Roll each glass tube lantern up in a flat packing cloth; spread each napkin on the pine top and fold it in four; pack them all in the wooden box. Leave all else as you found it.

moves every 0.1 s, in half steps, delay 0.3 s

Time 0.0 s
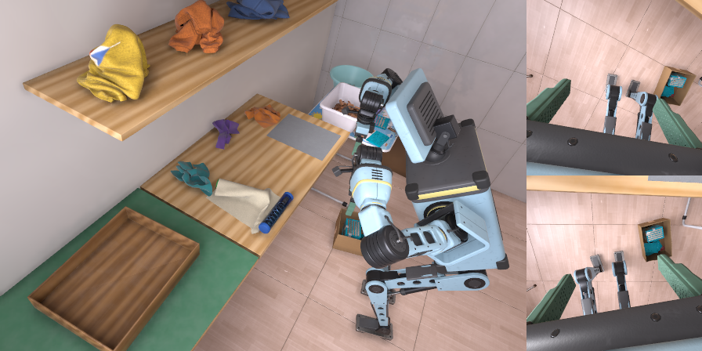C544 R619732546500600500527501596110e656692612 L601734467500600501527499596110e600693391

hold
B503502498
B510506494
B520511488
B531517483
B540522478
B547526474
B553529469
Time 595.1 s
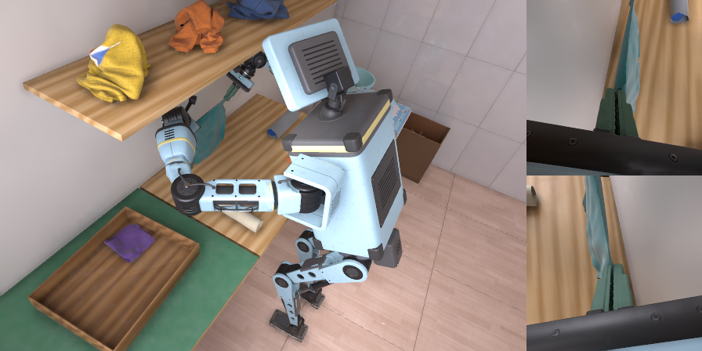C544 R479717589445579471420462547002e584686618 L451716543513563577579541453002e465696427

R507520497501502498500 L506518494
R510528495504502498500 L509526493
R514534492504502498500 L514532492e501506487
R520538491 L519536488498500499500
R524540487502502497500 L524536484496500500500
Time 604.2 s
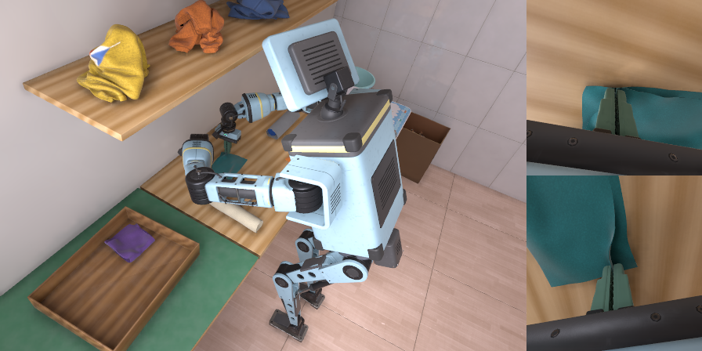C544 R484783579501600495408503539002e558714597 L461783531503600506547494588002e471712453

hold
hold
R499506502501500498510 L498500499500500500510
R496504502501500498514 L496500495500500500514
R492498502 L496498491
R489492503499500502510 L496496488500500500515
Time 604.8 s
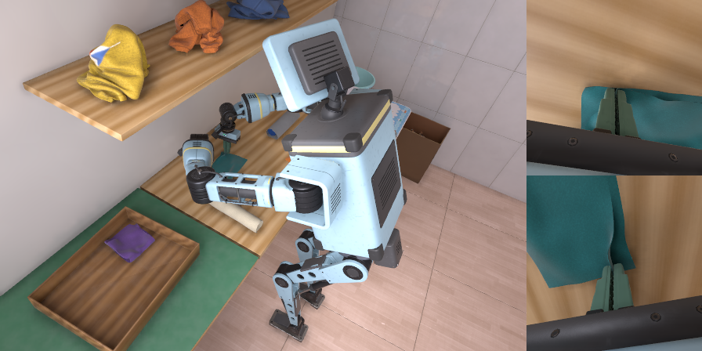C544 R483784579501600496408503539002e557714596 L460784531502600505545495589002e472713454

R488494504 L496496488
R489498507500500500508 L494498487500500500512
R487502506 L491500483
R485500505 L492500481
R485498505 L494498483
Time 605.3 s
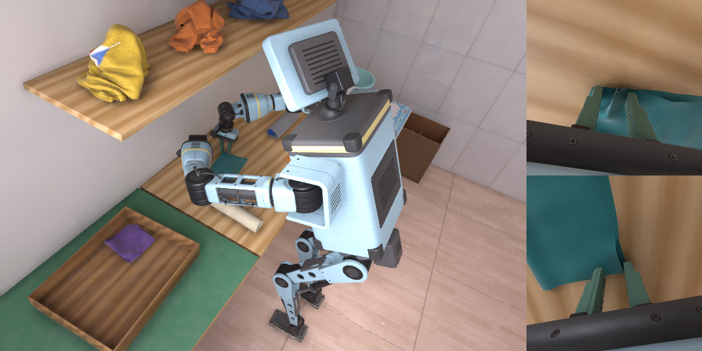C544 R481783580501600495408503539026e555714595 L459783529503600505545495589031e471713452

R484496507500500500503 L492494481500500500503
R487488506 L494486487
R490478508 L498478492
R497468510 L498470496
R502462508500500500505 L502466501500500500506
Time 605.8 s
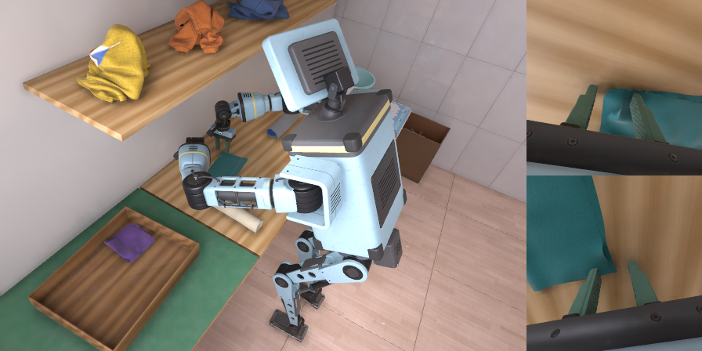C544 R478783582502600495408504539037e552713591 L457783524502600505545495589045e470712447

R513462513499502502500 L513472513498498499500e498480511
R525462520497504505504 L524478526497496501504
R537464524496508507500 L536484538
R544466528496508507504 L543490542497496501505
R544464528498508508500 L543490545497496501500
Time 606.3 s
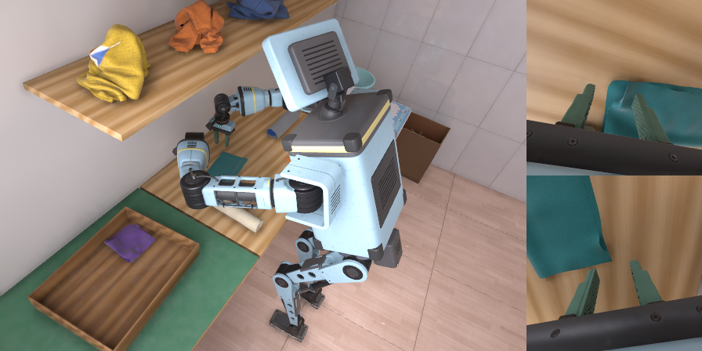C544 R477775584501600495408503539042e553709594 L458775524503600505545495589051e469708446

R544464528498510508504 L543490545496496502504
R545464530496510507500 L543490545496496502500
R544466528496508507500 L543490545499496502500
R535472523497506505500 L535492535499496502500e512492538
R525480517498504503500e533486520 L525496524
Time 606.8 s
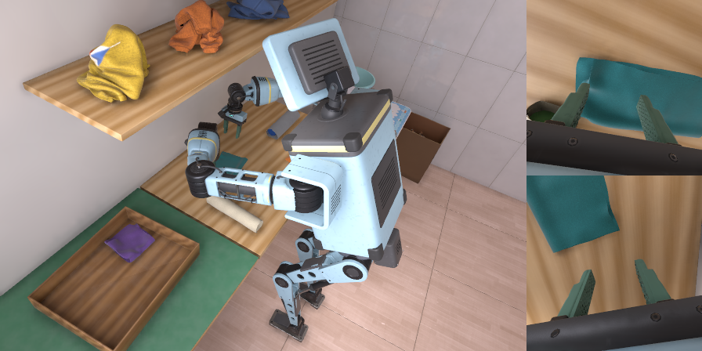C544 R488765591493600493412497547054e568706608 L469772535501600502542498591064e471707457

R511490509 L511498513
R503496502500502500503 L502500504500498500503
hold
L503500499
hold
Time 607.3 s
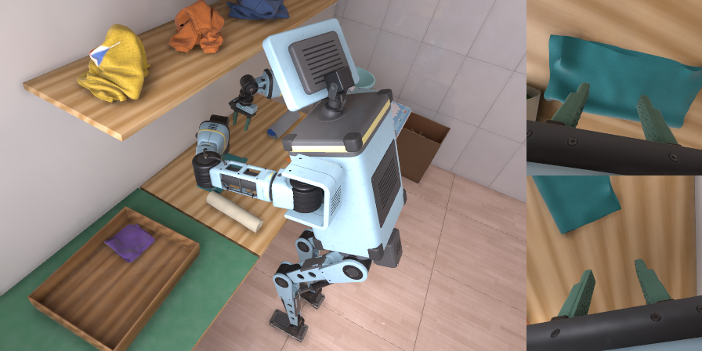C544 R497758597488599491414494551054e579702615 L477770543500600501539500592064e475706466

L500500500
hold
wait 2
L502506501
L504512505
L508522510
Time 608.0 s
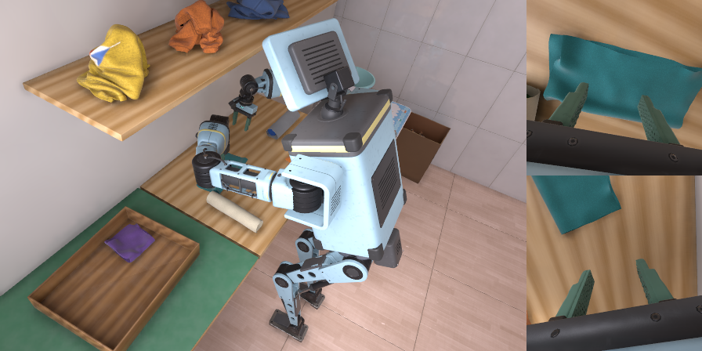C544 R497758597488599491415494552057e579702615 L477770543500600501539500592067e475706466

L512528512
L512532512
L513534513
L510532511
L507526509
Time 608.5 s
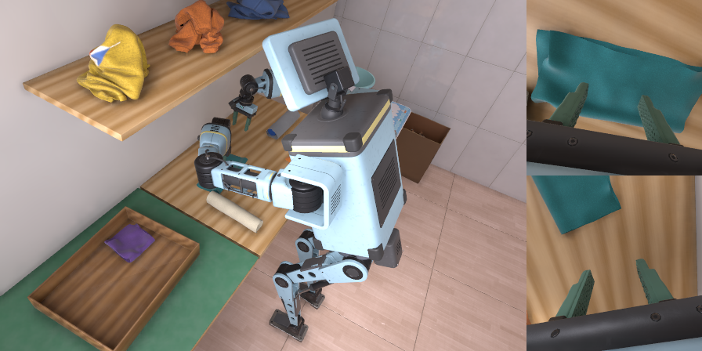C544 R497758597488599491415494552057e579702615 L479775545500600500539500592067e476709468

L504520505
L502518501
L500516500
L500514500
L500510500
